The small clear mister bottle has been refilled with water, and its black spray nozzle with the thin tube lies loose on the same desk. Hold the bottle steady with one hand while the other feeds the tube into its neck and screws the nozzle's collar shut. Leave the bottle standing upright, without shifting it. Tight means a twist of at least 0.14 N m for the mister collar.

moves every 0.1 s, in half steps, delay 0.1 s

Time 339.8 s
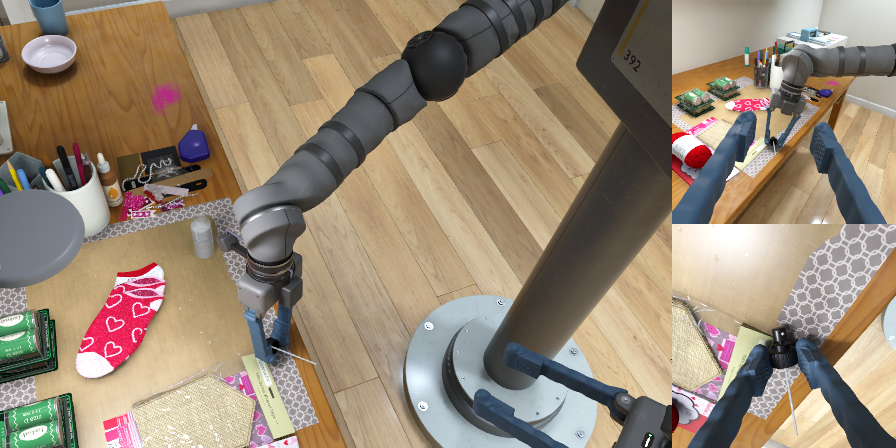C552 R490728362503597474554521582025e543649441 L550656321422521558561505579054e676673302

R489434516479476519500 L450526552
R485430523471466529500 L442532564498498496500
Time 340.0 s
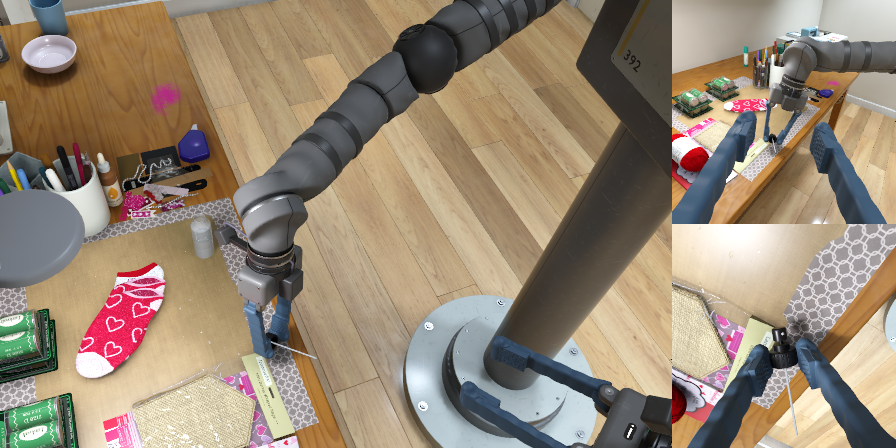C552 R489723363500596471549526583025e539652450 L546658325422522558560505580054e673674302

R477426531465458539500e473550647 L429540575
R472428541460452547500 L419546587498498496500
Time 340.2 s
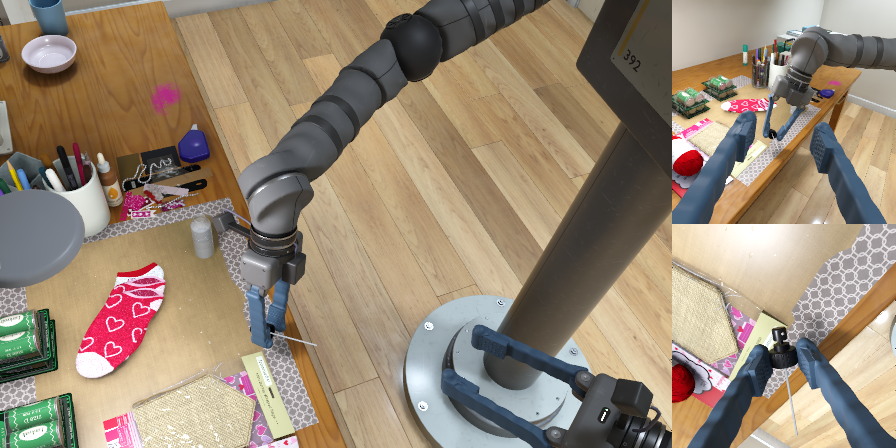C552 R488718365495593463539536585025e536655462 L541660330422523558560505580054e669675303

R466430545458450554500 L411548593500496496500e417538523
R464434549460452559500 L408550595498496496500e411540531
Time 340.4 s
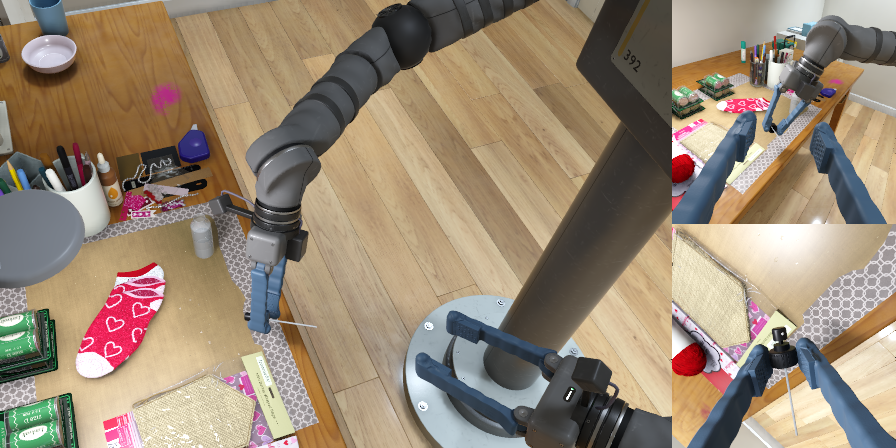C552 R485712368488587452521549584025e536660474 L535664337422524557560504580054e662678304

R464438549460454563500 L408550597498496494500e409542537
R464442549462458567500 L408550597498496494500
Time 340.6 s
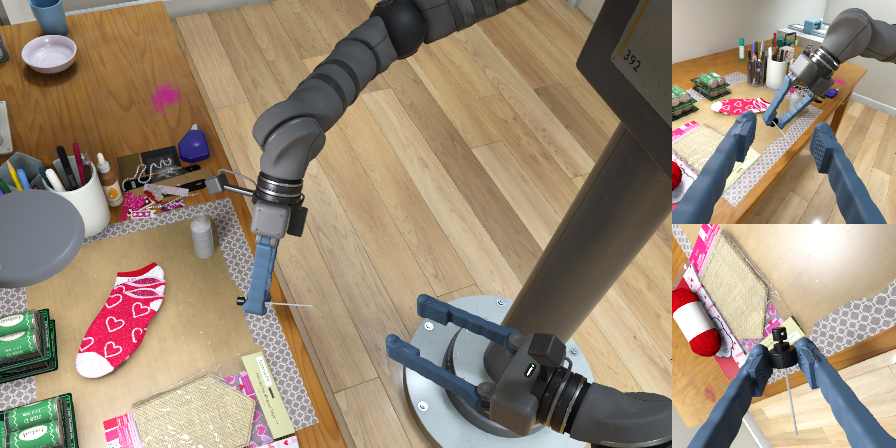C552 R483707372482579441501560580025e537663485 L527668345421525557559504581054e655682307

R464446549463460571500 L410550597498496494500
R464448551465464575500 L410550597498496494500
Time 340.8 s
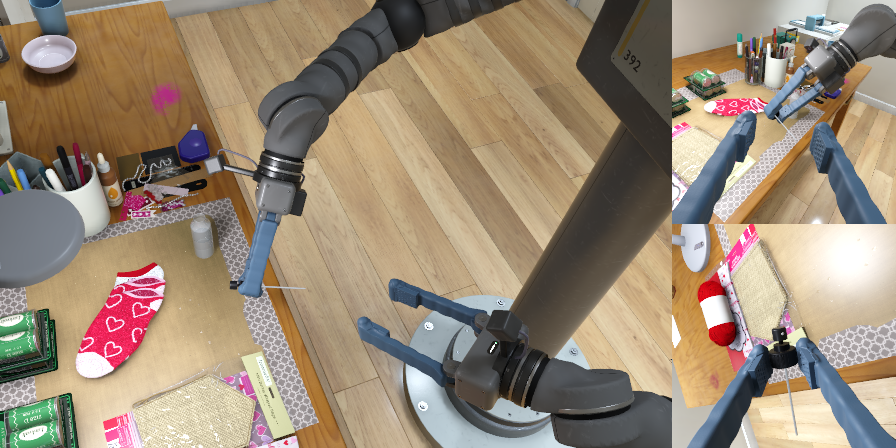C552 R480702376476568431480566572025e540667494 L520673353421526556558503581054e647685310

R464450551467468577500 L410550595498496494500
R464452553469474577500 L411550593498496494500
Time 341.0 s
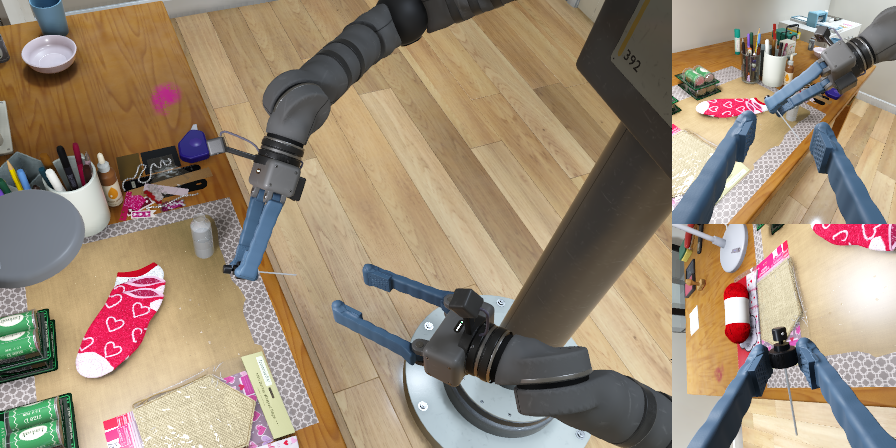C552 R477698380471556422459566563025e543670501 L512677360421528555558502582054e640687315

R462452553471478577500 L415550591498496496500
R462454553473484575500 L419548585498496496500
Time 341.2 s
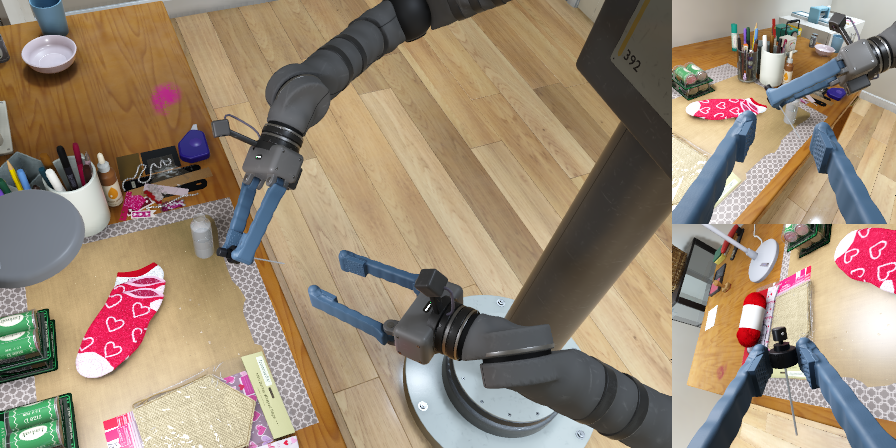C552 R475695383468546417445563556025e544672505 L507680366421529554557502582054e636688317

R462458551475490571500 L427546577498496496500e431522572
R464462551478494567500 L431542570498496496500
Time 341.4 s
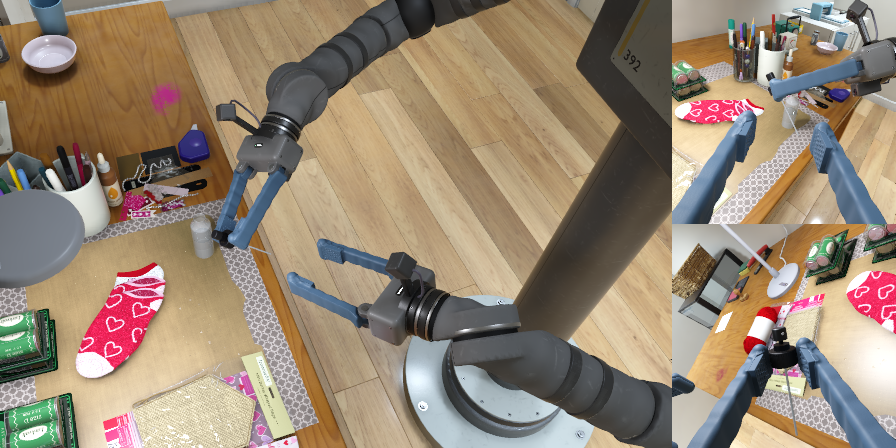C552 R471690388464529411427550546025e549675511 L498685375421530553556501583054e627691325

R462462553480498567500e565574476 L435544568498496496500
R460460559479500569500e570582451 L433546568498496496500
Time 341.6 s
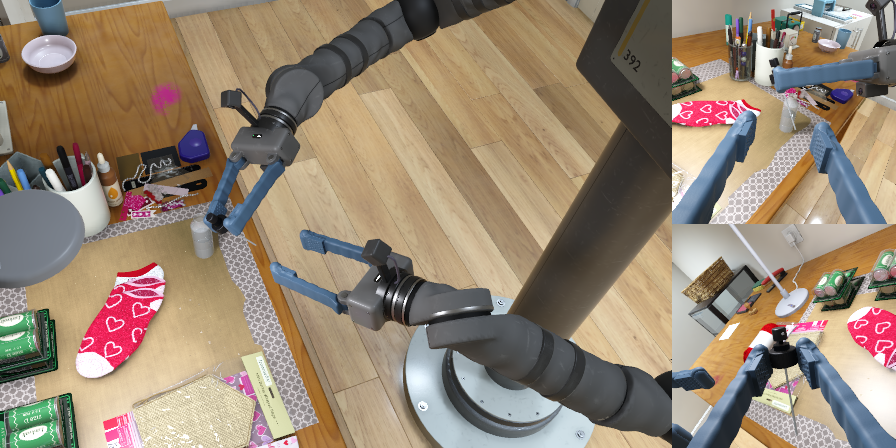C552 R469687392462516409418539542025e553680510 L493688380421531553556501583054e622692331

R455462568479502571500 L431552570
R449468580479506569500 L427556571498498496500
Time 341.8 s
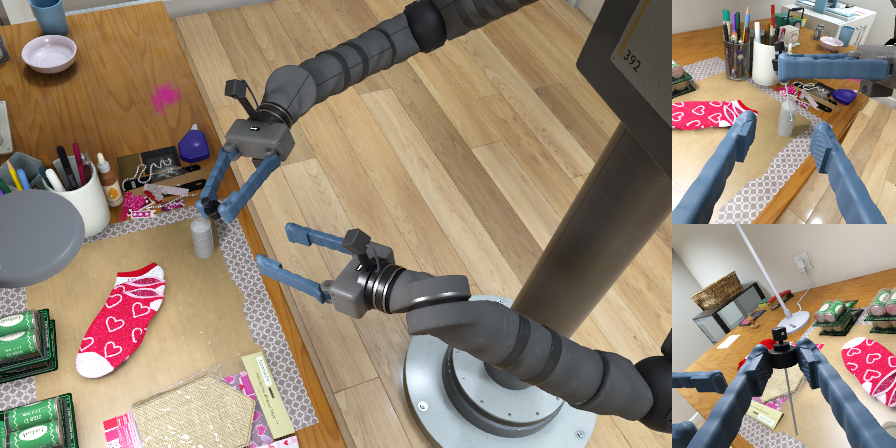C552 R465684396460504408412525540025e559686506 L488692386421532552555501584054e617693336

R453482578482508559500 L427562571
R466506559487506540500 L431564568500498498500
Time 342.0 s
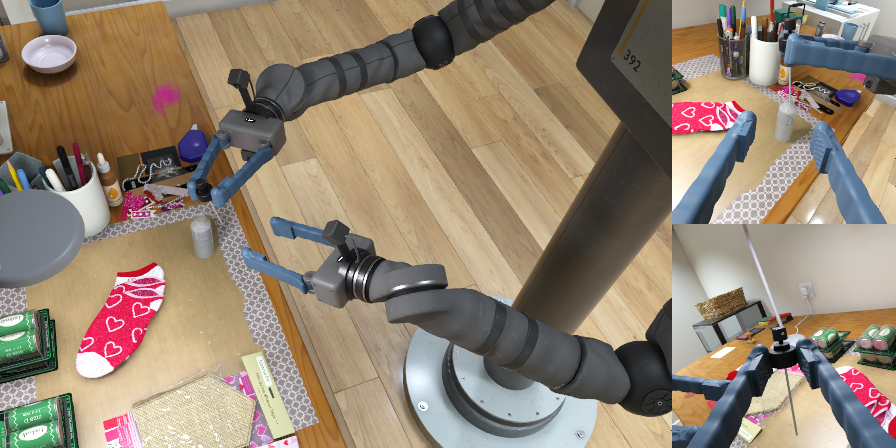C552 R461681403460492409409510540025e561689501 L482697391421533551555500584054e612692342

R481520533 L442566558500498498500
R491520514 L454558540
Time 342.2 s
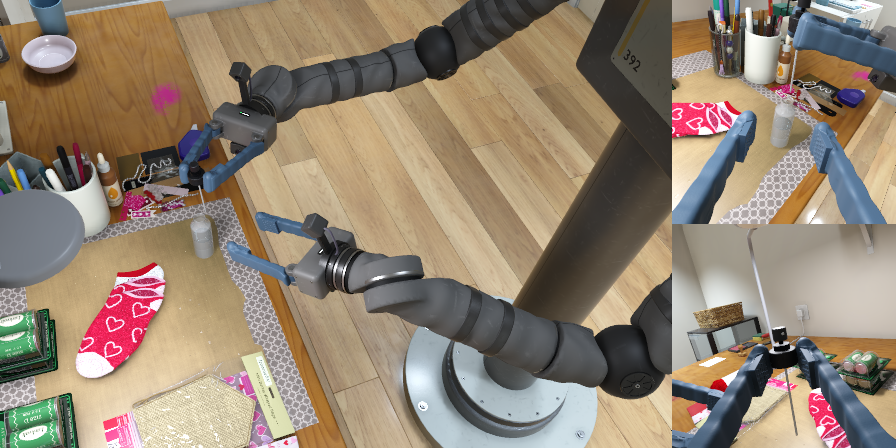C552 R458682408459484410409502541025e562690498 L476702397421534551555500584054e607692347

L469546525
L484528511
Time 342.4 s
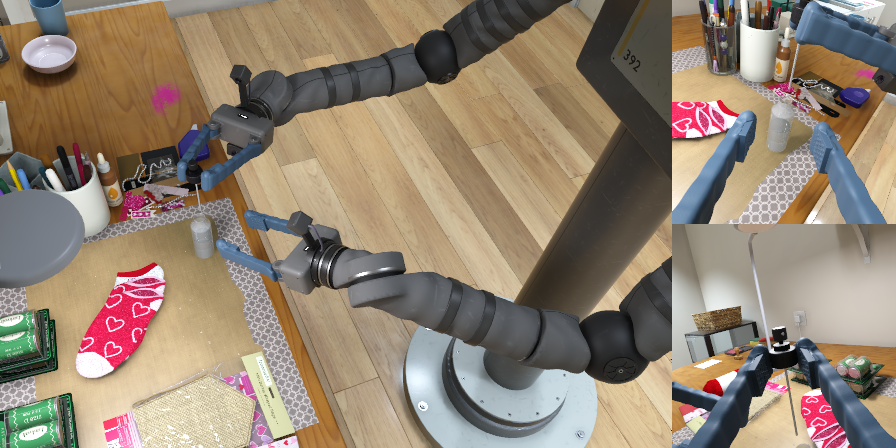C552 R458684409459482410409501541025e562690497 L472707401421534551554500584054e605691350

hold
hold
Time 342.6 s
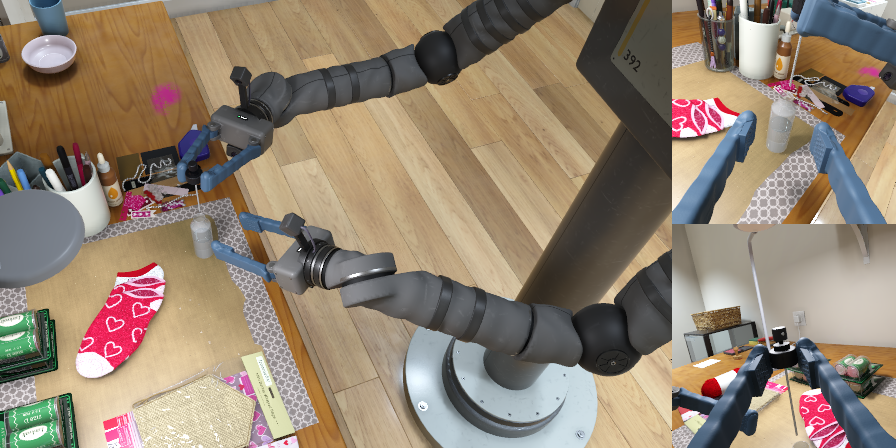C552 R458684409459482410409501541025e562690497 L471709401421534551554500584054e604691351

hold
hold
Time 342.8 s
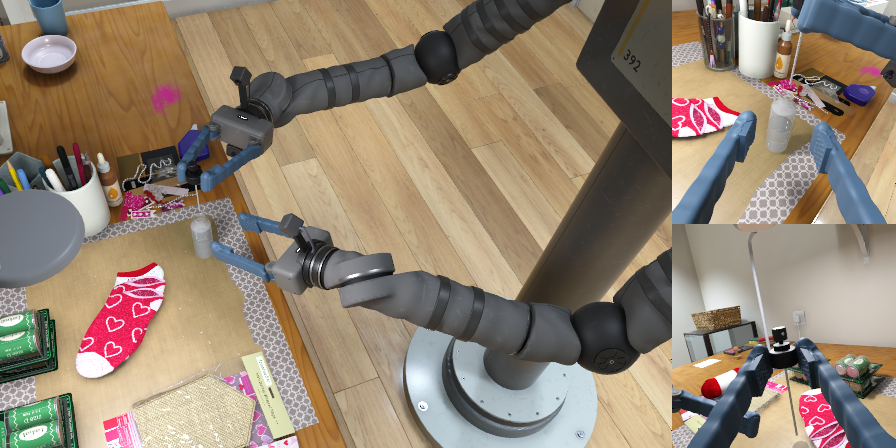C552 R458684409459482410409500541025e562690497 L471709401421534551554500584054e604691351

L488512506
R500502500502500500500 L475526513500498500500
R498504500 L461540523
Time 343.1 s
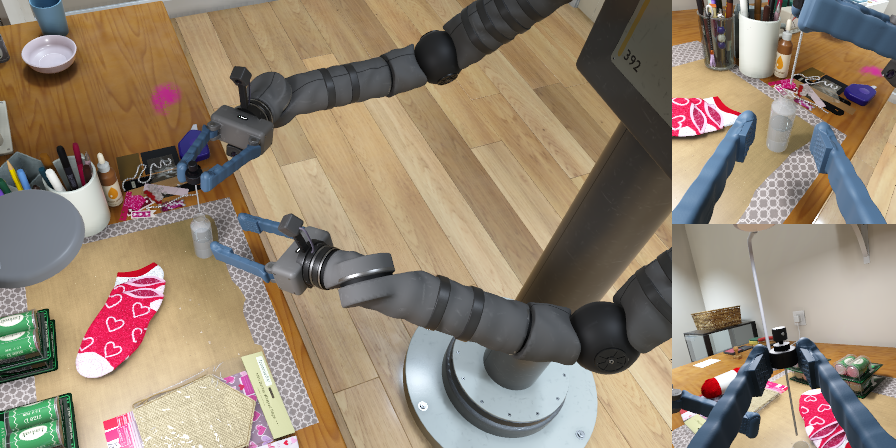C552 R458684409459482410409500541025e562690497 L470710402421534551554500584054e603690353

R498506498 L453552528
L449554530
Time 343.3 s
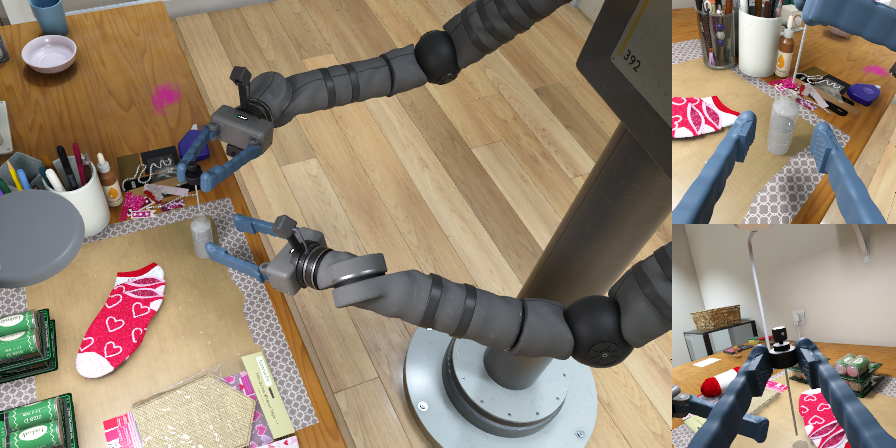C552 R458684409459483410409500541025e562690497 L467713404421534550554500584054e600689356

R498504498502500500500 L451554530
R498504498 L457546526
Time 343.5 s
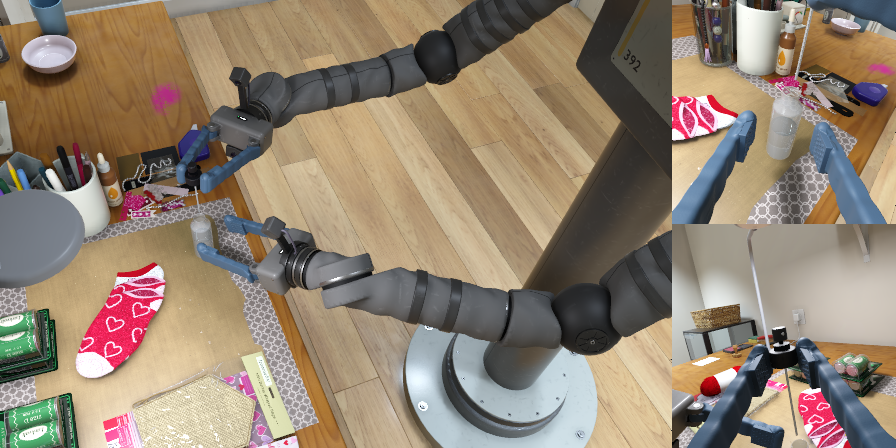C552 R458685409459483410409500541025e562690497 L463718406421534550554500584054e595686360

L465540523
R500504500 L477526515
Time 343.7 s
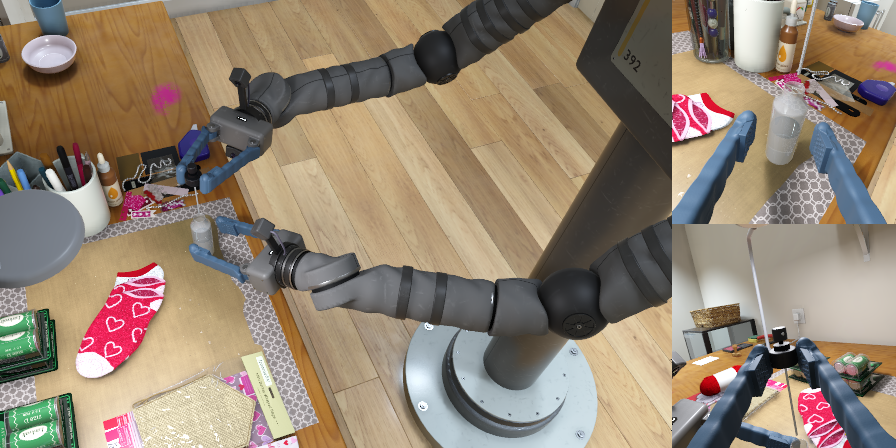C552 R457685409459484410409500541025e562690497 L459721408421534551554500584054e591683364

L488514508
hold
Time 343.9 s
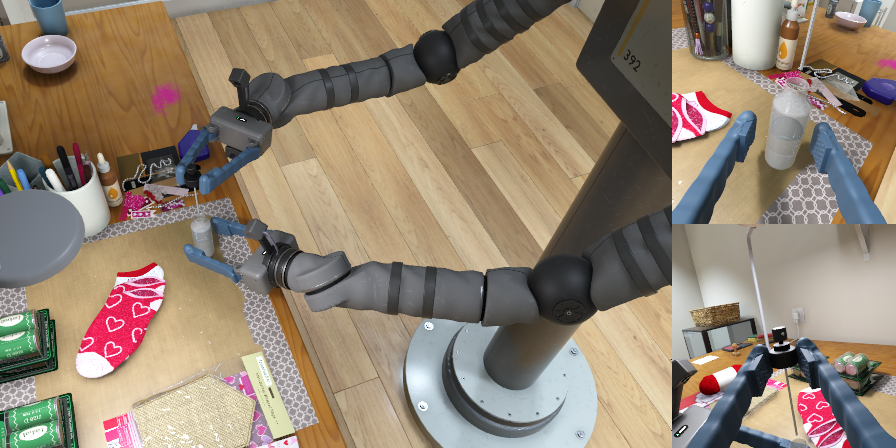C552 R457685409459484410409500541025e562690497 L457723410420534550553500585054e589681366

R500500500
hold
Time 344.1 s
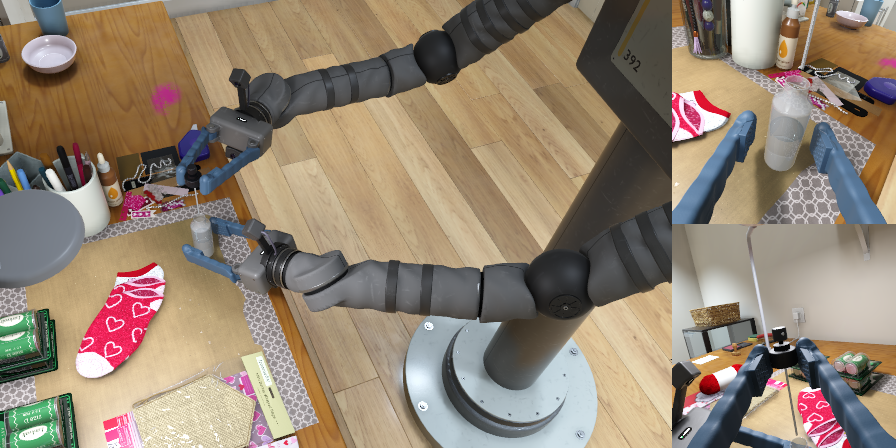C552 R457685409459484410409500541025e562690497 L457724410420534550553500585054e589681366

hold
L500500500500500500460
L500500500500500500460
L500500500500500500460
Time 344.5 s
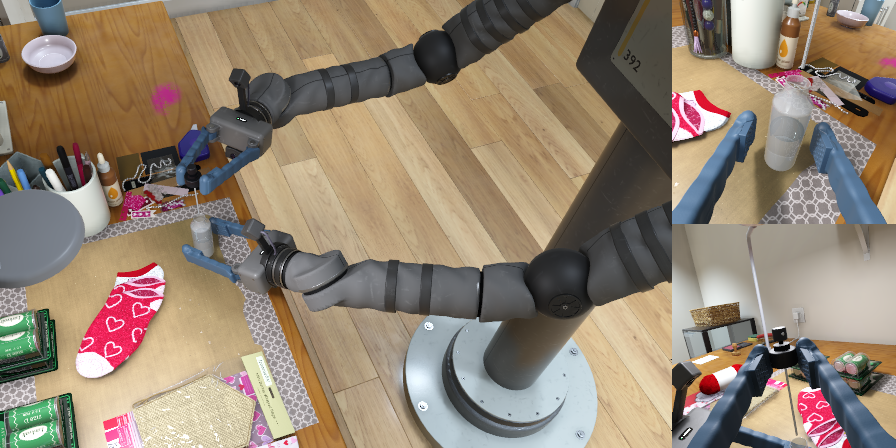C552 R457685409459484410409500541025e562690497 L457724410420534550553500585054e589681366

hold
L500500500500500500460
